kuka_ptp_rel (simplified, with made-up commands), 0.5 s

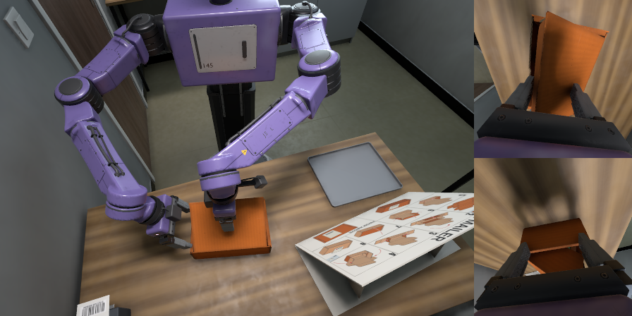R joints 84 35 85 71 -46 -80 -39, 603 -132 919, -1 43 -90, -100 -2 0, 93. L joints 97 2 74 55 -45 -98 -8, 586 -12 963, -1 0 -100, 100 3 -1, 71. Torso joints 772. Base. Camera 839 37 1579, -57 -2 -82, 3 100 -5

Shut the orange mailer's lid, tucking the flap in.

R: PTP_REL {A1 -0.01, A2 -0.02, A3 0.01, A4 -0.06, A5 0.03, A6 -0.03, A7 -0.03}
R: GRIP(93.7)
L: PTP_REL {A1 1.46, A2 3.87, A3 -2.35, A4 10.56, A5 -7.60, A6 8.34, A7 3.54}
L: GRIP(70.2)
